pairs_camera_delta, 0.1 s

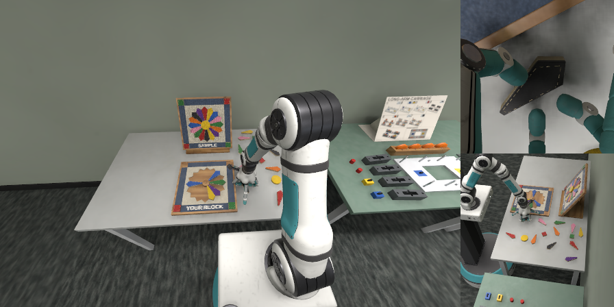R 85 172 883, -1 61 79, 97 -18 15, 40, tips 0 -28 133, 110 -35 132, 17 22 133, -17 23 133, -112 -37 130. Base. Camera 797, 0 -66 -75

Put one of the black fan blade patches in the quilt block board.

position x=+0 y=+7 z=+8 rotation rx=+0.1 ry=-0.1 rz=-0.2 grip=-7 thumb thumb_x=+0 thumb_y=+6 thumb_z=+0 index index_x=+3 index_y=-1 index_z=-3 middle middle_x=-3 middle_y=-4 middle_z=+0 ring ring_x=+3 ring_y=-4 ring_z=+0 little little_x=+1 little_y=+1 little_z=+0 | base forward=+0 left=+0 turn_left=+0.0
